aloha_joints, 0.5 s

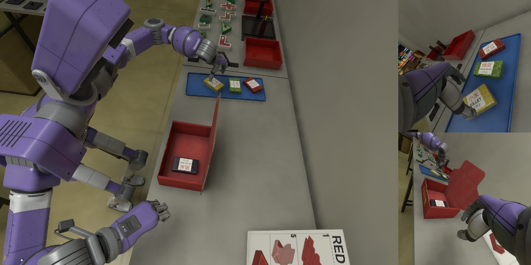R joints 42 59 30 129 101 -86 -15, 403 -265 950, 17 22 -96, 60 75 27, 25, tips 15 27 125, 21 67 125, 4 67 125, -13 67 121. L joints 98 76 -58 111 46 -100 81, 495 459 858, -8 9 -99, -55 -84 -3, 73, tips 15 -3 124, 21 -91 126, 4 -91 125, -13 -91 121. Torso joints 280. Base. Camera 515 -350 1528, -5 55 -83, 98 18 6
[1.713, 1.334, -1.014, 1.934, 0.807, -1.752, 1.407, 0.76, 0.015, -0.003, 0.124, 0.021, -0.091, 0.126, 0.004, -0.091, 0.125, -0.013, -0.091, 0.121, 0.727, 1.022, 0.530, 2.254, 1.769, -1.508, -0.255, 0.26, 0.015, 0.027, 0.125, 0.021, 0.067, 0.125, 0.004, 0.067, 0.125, -0.013, 0.067, 0.121, 0.280, 0.000, 0.000, 0.000]

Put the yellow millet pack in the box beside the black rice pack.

[1.604, 1.345, -1.054, 1.957, 0.751, -1.661, 1.500, 0.76, 0.015, -0.002, 0.124, 0.021, -0.091, 0.126, 0.004, -0.091, 0.125, -0.013, -0.091, 0.121, 0.726, 1.022, 0.530, 2.254, 1.769, -1.508, -0.255, 0.26, 0.015, 0.026, 0.125, 0.021, 0.067, 0.125, 0.004, 0.067, 0.125, -0.013, 0.067, 0.121, 0.280, 0.000, 0.000, 0.000]
